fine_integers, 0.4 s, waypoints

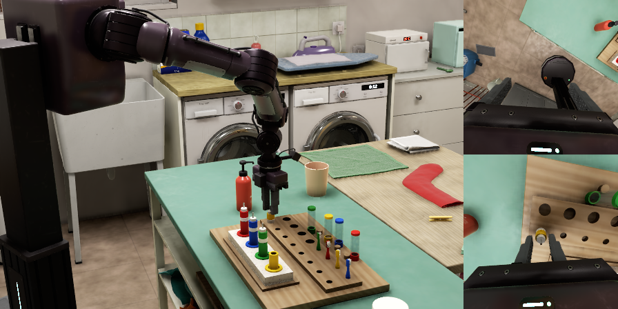R 501 -244 77, 0 0 -100, -19 -98 0, 29. L 369 300 534, 0 0 -100, 0 -100 0, 110. Base. Camera -718 -1385 809, 65 69 -32, 72 -69 -3
50086,-24409,7650,31238,-2962,-1,2949,36888,29983,53434,31410,-17,-28,11000,0,0,0

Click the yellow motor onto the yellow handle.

50086,-24409,7450,31273,-2980,-69,49,36889,30040,53505,31410,-16,-12,11000,-4,12,0
